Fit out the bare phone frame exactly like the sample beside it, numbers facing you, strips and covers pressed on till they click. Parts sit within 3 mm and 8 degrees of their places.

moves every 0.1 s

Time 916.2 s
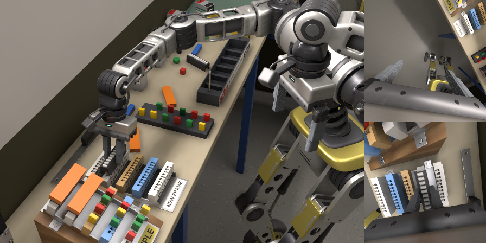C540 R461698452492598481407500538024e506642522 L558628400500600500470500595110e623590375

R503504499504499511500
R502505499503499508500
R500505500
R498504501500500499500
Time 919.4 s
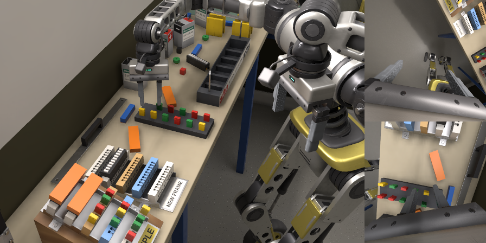C540 R484692504500598479400500497039e518639579 L558628401500600500470500595110e623590375

R526501562500485499500
R527501562500486499500
R527500562501486500500
R526500562501486500500
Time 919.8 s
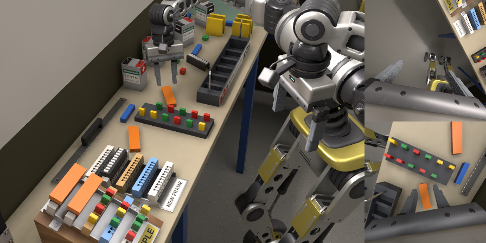C540 R497692534505598480404499473039e537639599 L558628401500600500470500595110e623590375

R526502562500486499500
R526502562500485499500
R526502562500485500500
R526503561501486500500
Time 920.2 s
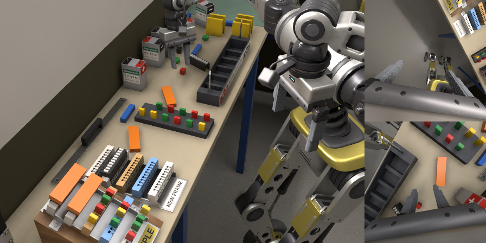C540 R509693560509598481411499453039e561637609 L558628401500600500470500595110e623590375

R526504561501486500500
R525505561500486499500e545499506
R524508558500486499500
R522512552501487500500
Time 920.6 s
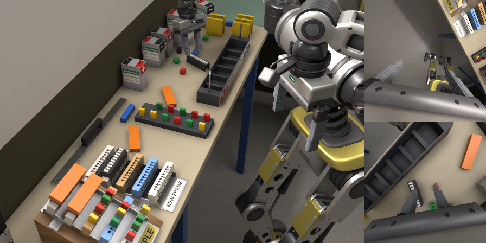C540 R518695583513598483421499439039e581636612 L558628401500600500470500595110e623590375

R517517541501490500500
R509521523
R503519509
R500510502501499500500
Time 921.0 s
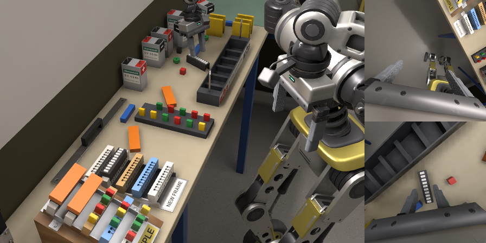C540 R523703594514598485427500432039e586635611 L558628401500600500470500595110e623590375

hold
R500500499
hold
hold
R500504499
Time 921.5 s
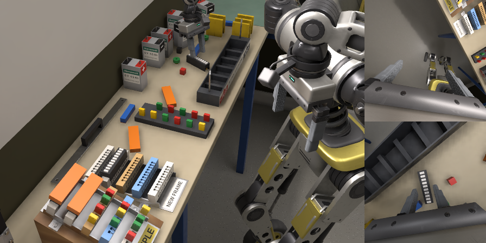C540 R523703594514598485427500431039e586634611 L558628400500600500470500595110e623590375

R501509498499499500500
R501515498
R500519499e497504501
R500518500
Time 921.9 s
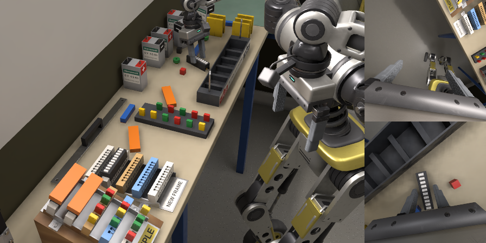C540 R524710593515598484428500431039e584635611 L558628400500600500470500595110e623589375

R500513501
R500507500
hold
R500500500
hold
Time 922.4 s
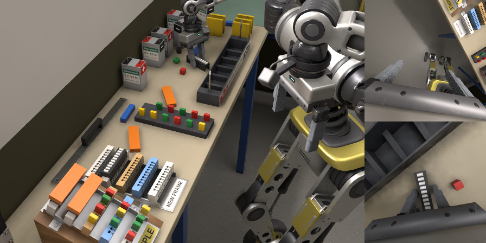C540 R524713594515598484428500431039e583635612 L558628400500600500470500595110e623589375

R500500500500500500461
hold
hold
hold
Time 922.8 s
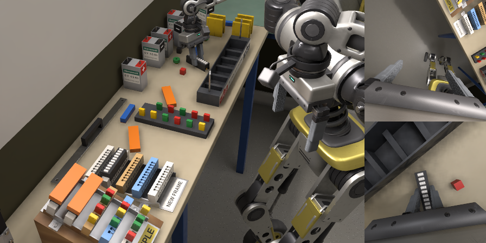C540 R524713594515598485428500431024e583635612 L558628400500600500470500595110e623589375

R500497500
R499485498500501500500
R496471493500502500500
R488464477500505500500
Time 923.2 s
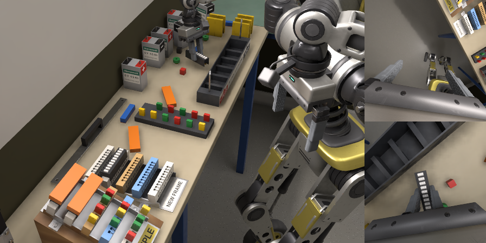C540 R522704591514598484426500432024e584635611 L558628401500600500470500595110e623589375

R479465460500509500500e480504500
R474473448500512499500e467506499
R471481444500513500500
R470487442500514500500
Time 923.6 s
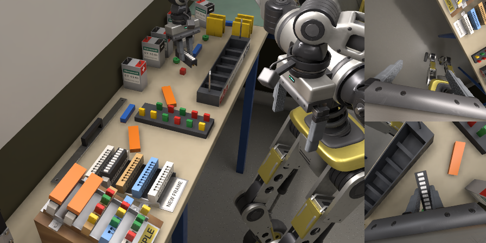C540 R510694569511598483416500446024e571637611 L558628401500600500470500595110e623590375

R470491441499515500500
R470495441499515500500
R469496441500515500500
R469497441500514500500
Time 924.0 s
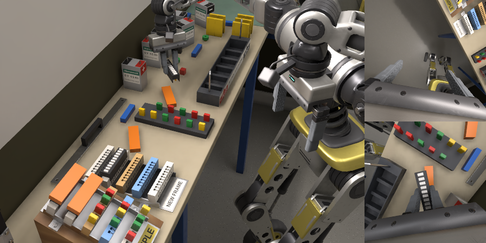C540 R497691544508598481406501466024e549638605 L558628401500600500470500595110e623590375

R469498440500514501500e448501470
R470500440500515501500e452499466
R469500441500515501500
R469500442499514500500
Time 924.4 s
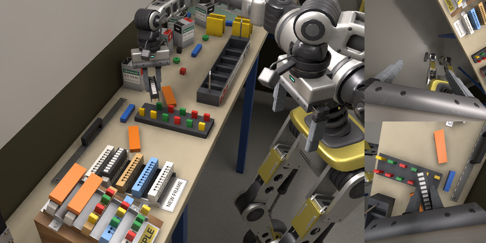C540 R483691518503598480401500486024e527638590 L558628400500600500470500595110e623590375

R469500442499514500500
R469500441500515501500
R469500441500515501500
R469501442500514501500
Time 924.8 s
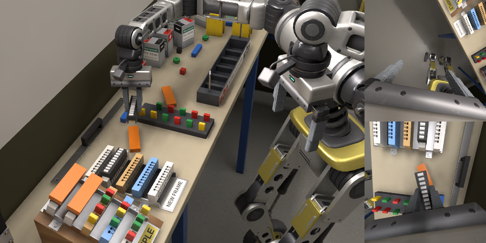C540 R470691493499598479400501508024e511639568 L558628400500600500470500595110e623590375

R468502442500514501500
R468502442500515501500
R469502443500515501500
R472504450500512501500
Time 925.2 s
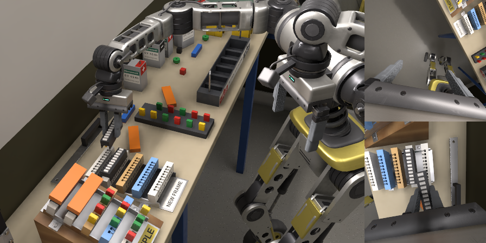C540 R458692471495598480403501526024e505639539 L558628400500600500470500595110e623590375

R476505458499510501500
R482509471499508501500
R489515484500505501500
R494515495
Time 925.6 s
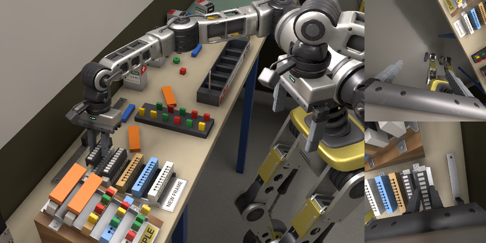C540 R451697456493598481407500537024e508641517 L558628400500600500470500595110e623590375

hold
R499502501
R500500501
hold
hold
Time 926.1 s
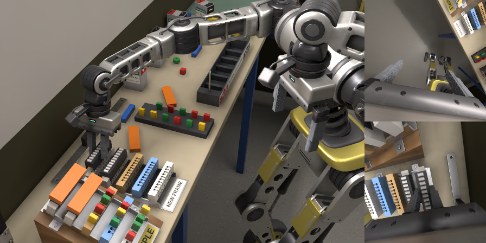C540 R450698456492598480407500537024e508642516 L558628400500600500470500595110e623590375

hold
R501502499502500506500
R502505499504500511500
R502507500503500509500
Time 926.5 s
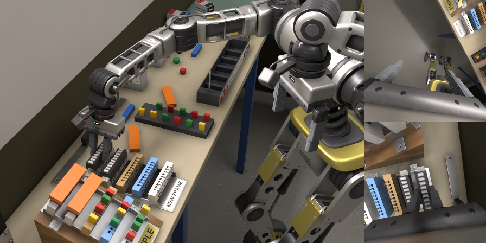C540 R451699456482597484408489537024e507642520 L558628401500600500470500595110e623590375

R501506500
R499504500500500499500
R497503501499500497500
R498503501498500495500
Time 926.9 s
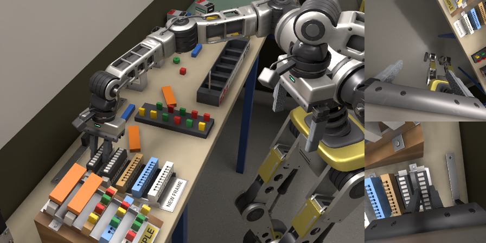C540 R451701456485597483407492537024e507642520 L558628400500600500470500595110e623590375

R498505501498500494500
R499508500498501494500
R500511499498501496500
R500508500499500498500
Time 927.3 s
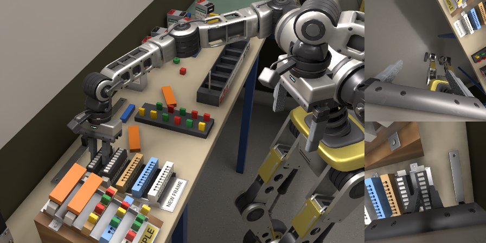C540 R451703456492598480407500537024e508644516 L558628401500600500470500595110e623590375

hold
R500504500
R500502500
R500501500
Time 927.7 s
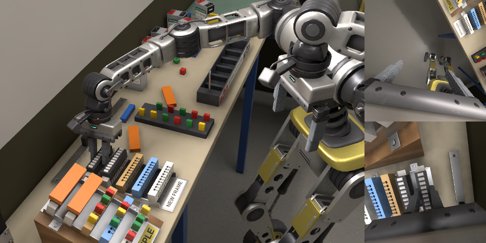C540 R451703456492598480407500537024e508644515 L558628401500600500470500595110e623590375

hold
hold
R500501500500500500510
hold
hold
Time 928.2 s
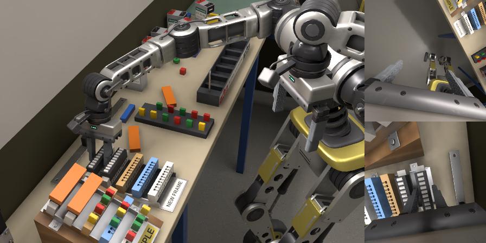C540 R451704456492598480407500537034e508645516 L558628400500600500470500595110e623590375

R500500500
R500494500
R500483500
R503476505500497500500
R509476516500493500500
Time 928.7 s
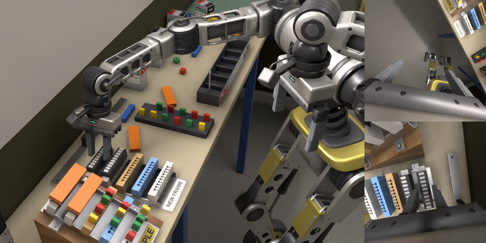C540 R451698457493598480407500536034e507642518 L558628400500600500470500595110e623590375

R515482527500489500500
R520491534500486500500
R523498538500484499500e497497552
R524501539500483499500
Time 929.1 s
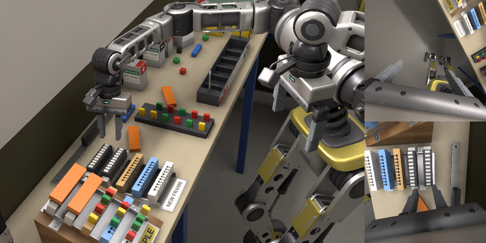C540 R459693471496598479401500517034e505639540 L558628401500600500470500595110e623590375

R523504539500482500500
R523511539501483499500
R519519533501486499500
R514527523500490499500
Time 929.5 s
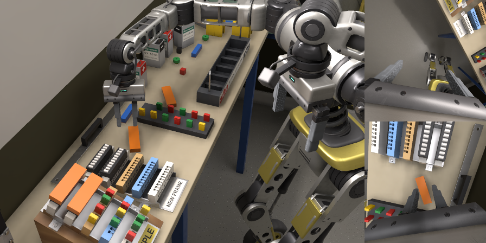C540 R468696485501598479400500495034e508641558 L558628401500600500470500595110e623589375

R508529513500494500500
R503525506500497500500
R501517501
hold
